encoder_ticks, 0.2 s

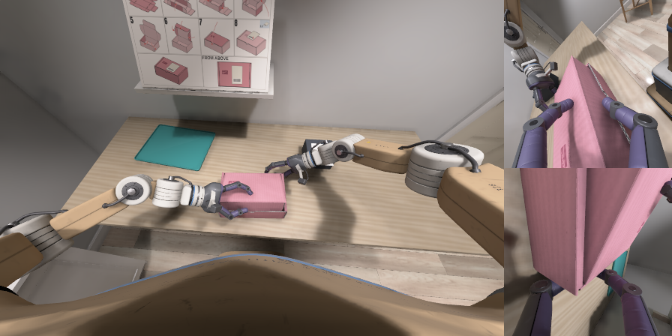R joints 63 23 -101 55 -25 37 41, 448 -70 892, 0 82 -57, 0 57 82, 15, tips 0 -16 146, 0 15 147. L joints 26 37 -55 108 -42 -7 83, 304 20 948, 11 -86 -50, -76 25 -60, 43, tips 0 30 146, 0 -30 146. Torso joints 614. Base. Head 0 56. Camera 87 1 1471, 56 0 -83, 0 -100 0
2764,2310,903,2671,1761,2471,2511,15,0,-16,146,0,15,147,2339,2466,1420,3276,1575,1972,2987,43,0,30,146,0,-30,146,614,0,0,2048,2050,2686

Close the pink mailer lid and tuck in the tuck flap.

2764,2311,903,2671,1761,2471,2511,14,0,-15,146,0,15,146,2323,2480,1434,3284,1571,1979,3043,53,0,37,145,0,-34,147,614,0,0,2048,2050,2685
